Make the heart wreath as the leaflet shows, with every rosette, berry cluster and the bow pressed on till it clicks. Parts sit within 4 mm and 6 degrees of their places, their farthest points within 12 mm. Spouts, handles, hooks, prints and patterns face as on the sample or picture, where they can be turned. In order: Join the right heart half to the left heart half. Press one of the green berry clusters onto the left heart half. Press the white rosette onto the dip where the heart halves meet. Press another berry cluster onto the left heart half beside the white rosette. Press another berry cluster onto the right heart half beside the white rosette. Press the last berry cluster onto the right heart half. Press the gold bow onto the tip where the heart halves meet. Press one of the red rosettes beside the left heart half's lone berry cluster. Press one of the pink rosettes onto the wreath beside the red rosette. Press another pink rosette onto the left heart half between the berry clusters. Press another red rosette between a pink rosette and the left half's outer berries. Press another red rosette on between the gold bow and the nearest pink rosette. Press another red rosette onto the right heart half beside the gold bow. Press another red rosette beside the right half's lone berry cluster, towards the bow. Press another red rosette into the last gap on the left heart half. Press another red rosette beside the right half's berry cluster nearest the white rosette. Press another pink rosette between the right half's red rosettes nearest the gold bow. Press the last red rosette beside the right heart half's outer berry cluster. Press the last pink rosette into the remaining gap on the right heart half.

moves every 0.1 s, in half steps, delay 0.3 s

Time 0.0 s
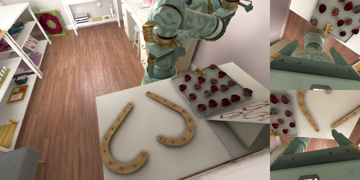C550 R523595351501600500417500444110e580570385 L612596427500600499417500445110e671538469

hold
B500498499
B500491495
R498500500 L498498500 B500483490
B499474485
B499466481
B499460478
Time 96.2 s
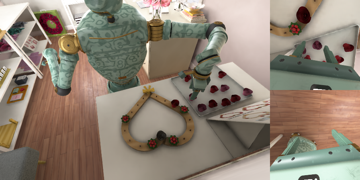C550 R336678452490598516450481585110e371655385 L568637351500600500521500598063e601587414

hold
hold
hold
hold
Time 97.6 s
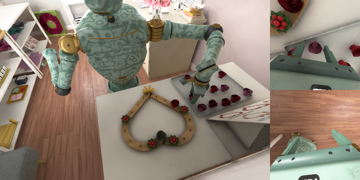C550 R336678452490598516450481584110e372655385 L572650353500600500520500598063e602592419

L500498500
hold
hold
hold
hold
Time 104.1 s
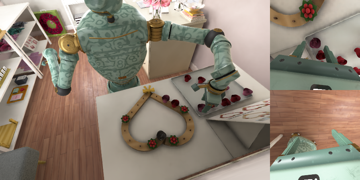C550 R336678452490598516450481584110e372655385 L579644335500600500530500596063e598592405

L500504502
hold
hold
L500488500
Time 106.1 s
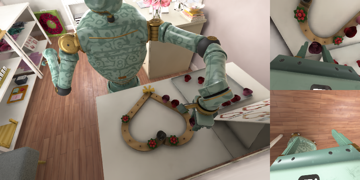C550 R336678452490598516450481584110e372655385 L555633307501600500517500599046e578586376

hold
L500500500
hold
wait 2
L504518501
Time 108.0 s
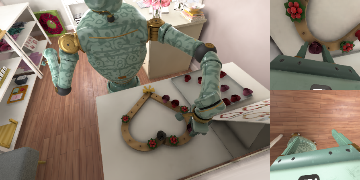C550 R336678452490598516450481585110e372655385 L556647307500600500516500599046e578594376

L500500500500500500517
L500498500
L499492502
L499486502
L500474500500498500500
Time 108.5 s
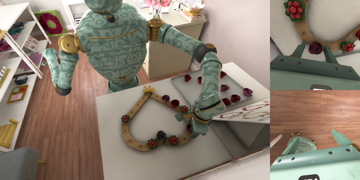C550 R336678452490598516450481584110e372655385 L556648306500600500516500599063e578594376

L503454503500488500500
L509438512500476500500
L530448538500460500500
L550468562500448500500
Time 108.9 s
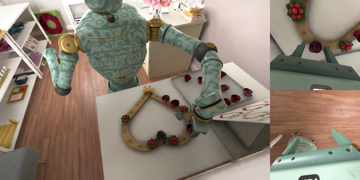C550 R336678452490598516450481585110e372655385 L556645306500600500516500599063e578592376

L560486576500444500500
L563496579502442500500
L564500577502442501500
L568502574502442501500
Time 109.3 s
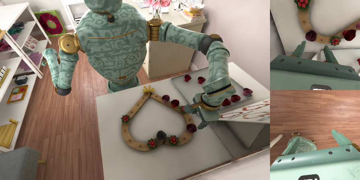C550 R336678452490598516450481584110e372655385 L561635312500600499493501600063e585586383

L574504566502442500500
L578508555502444500500
L570516540500450500500
L555524530500460500500
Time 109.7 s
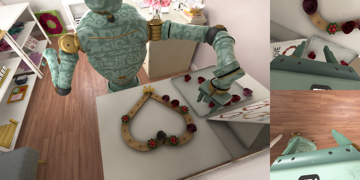C550 R336678452490598516450481585110e372655385 L577634330500600499446500584063e596584400

L535522518502476500500
L521514511502488500500
L510506506
L502502501500498498500
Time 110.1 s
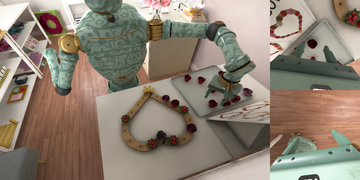C550 R336678452490598516450481585110e372655385 L592637339499600499419500559063e601586412

hold
hold
hold
L498520500
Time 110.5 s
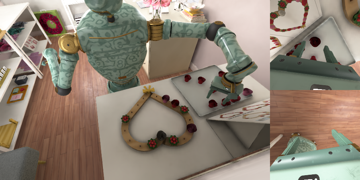C550 R336678452490598516450481585110e372655385 L595639341500600500416500554063e601586413

L498540499500502500500
L500544500e500508500
L500538500
L500526500
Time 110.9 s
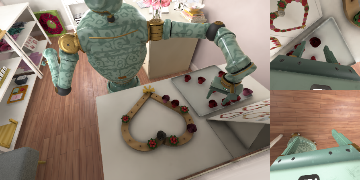C550 R336678452490598516450481585110e372655385 L595641341500600500416500554063e601587413

L500514502498500500472
L500504502
hold
hold
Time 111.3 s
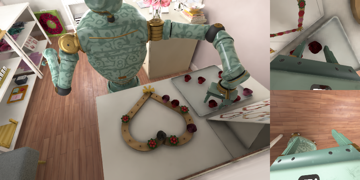C550 R336678452490598516450481584110e372655385 L594650340500600500416500554063e601589412

hold
hold
L500486500
L500468500
L498444499500498500500
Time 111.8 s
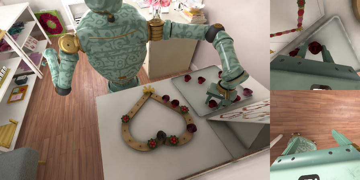C550 R336678452490598516450481584110e372655385 L595650341500600499416500554045e601589413

L493426496502494500500
L469426481502488500500
L441442463500482500500
L422468451500480500500
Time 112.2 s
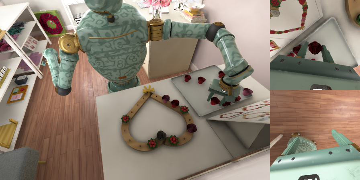C550 R336678452490598516450481584110e372655385 L594641340500600499415500553045e601587413

L412490445500480500500e472478435
L408500445500480500500e464476429
L410500444500480500500
L422502451498484500500
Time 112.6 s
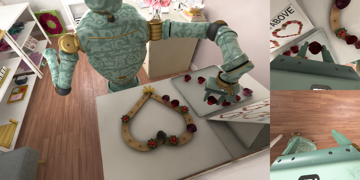C550 R336678452490598516450481584110e372655385 L580631332500600500409500541045e598582404

L437508462499486502500
L464514478
L488518493
L498512500
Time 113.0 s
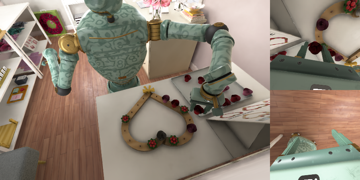C550 R336678452490598516450481584110e372655385 L562632321500600500404500529045e589578390

hold
hold
hold
hold
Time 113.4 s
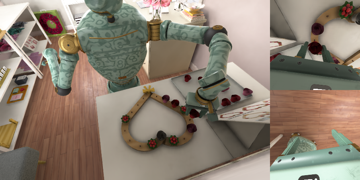C550 R336678452490598516450481584110e372655385 L559635319499600500404499526045e587579386

L501518504500500498500
L501536506
L501542506
L500536502
L500526500
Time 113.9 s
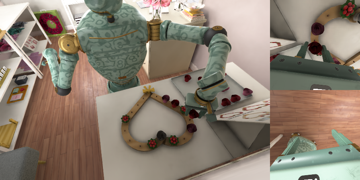C550 R336678452490598516450481585110e372655385 L559638319500600500404500527045e587580386

L500520500
L500522502
L500524502
L499516502
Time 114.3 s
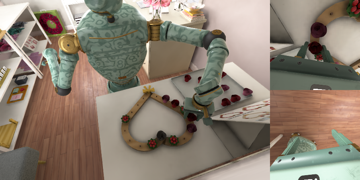C550 R336678452490598516450481584110e372655385 L559645319500600500404500526045e587584386

hold
L498514500502500500500
hold
L498510500502500500514
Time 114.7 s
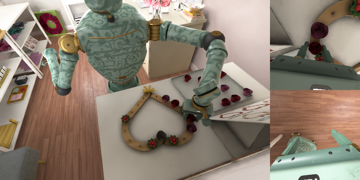C550 R336678452490598516450481585110e372655385 L559647320500600499404501526045e588585386

L499504502
L500498500500500502514
L500488500
L500490502
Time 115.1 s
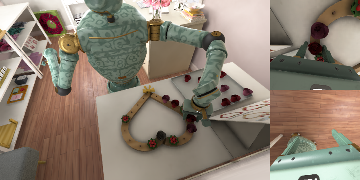C550 R336678452490598516450481584110e372655385 L559648320501600500403501526060e587585386

L500486500
L500472502
L500448510
L504432524
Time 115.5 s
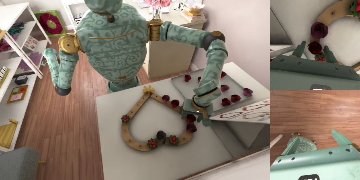C550 R336678452490598516450481585110e372655385 L559647320500600500403500526063e587585386

L512448557
L520476590
L524492605
L523498608
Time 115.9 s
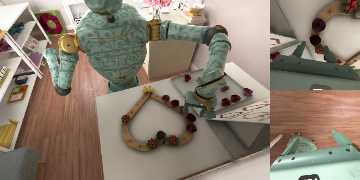C550 R336678452490598516450481585110e372655385 L560635323500600499403500526063e589580389

L521500608
L523500610502498501500
L523500610
L523500608
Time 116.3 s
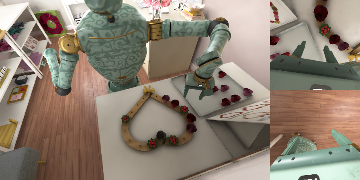C550 R336678452490598516450481584110e372655385 L564634343500600499403501526063e599580407

L523502608
L522506604
L518516590
L514524573e481536581
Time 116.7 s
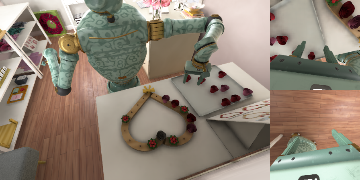C550 R336678452490598516450481585110e372655385 L570634369500600499403500525063e604585431

L511524551e485528555
L507518529e489518532
L503508514
hold
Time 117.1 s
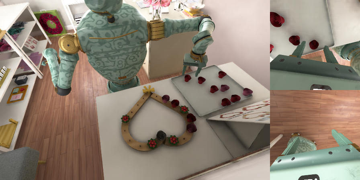C550 R336678452490598516450481584110e372655385 L574637386500600499403500525063e601593453

hold
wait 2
L499522502
L499542502
L500546502
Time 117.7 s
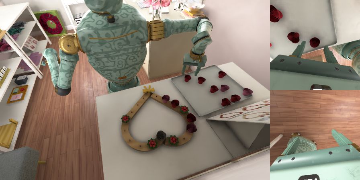C550 R336678452490598516450481585110e371655385 L575639390500600500403500525063e600595457

L500540502
L500526502
L500514500498498500471
hold
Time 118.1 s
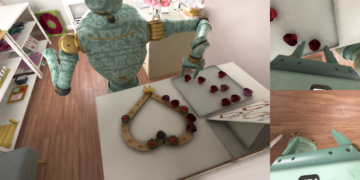C550 R336678452490598516450481584110e371655385 L575647390500600500403500525063e600596458

L500500502500500500500
L500498502
hold
hold
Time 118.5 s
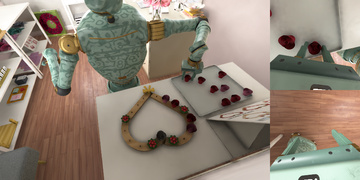C550 R336678452490598516450481585110e371655385 L575651390500600500403500524046e599596458

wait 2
L500488500
L500472500
L498448500500498500500e501500496
L493430496500494500500e506494484
L473428482500488500500
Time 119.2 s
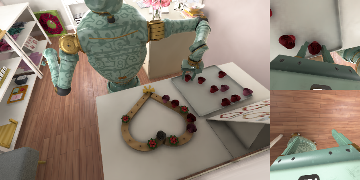C550 R336678452490598516450481584110e371655385 L575649390500600500403500525046e599596458

L448438465502480500500
L428464452502478500500
L417488446500478502500
L412498445499476502500
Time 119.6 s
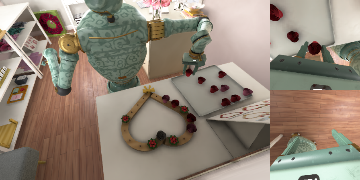C550 R336678452490598516450481585110e372655385 L572636389500600499402500520046e601594454

L412500444498476500500
L411500442500476500500
L409502442500476502500e468456380
L410502444499478502500e458460389
